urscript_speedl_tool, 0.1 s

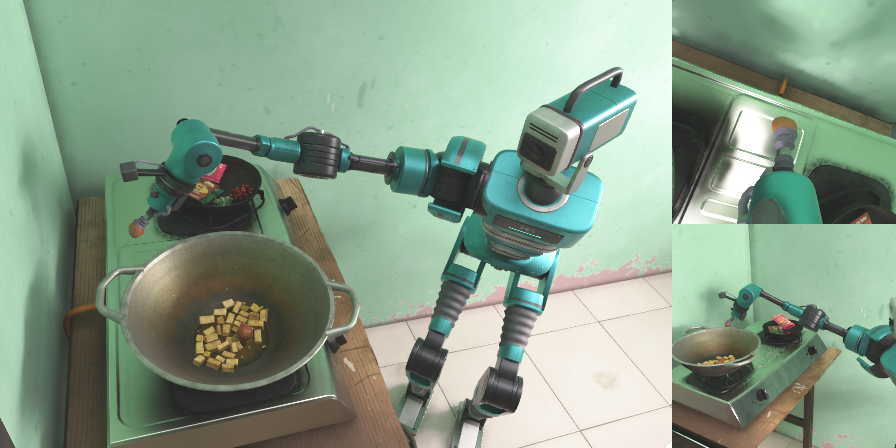R -279 662 752, -55 80 -25, -71 -29 64, 0. Camera 1633, 7 63 77, 99 -11 0

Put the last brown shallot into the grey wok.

speedl(in_tool([0.077, -0.114, -0.193, 0.22, -0.24, -0.11]), a=5)
rq_move(255)
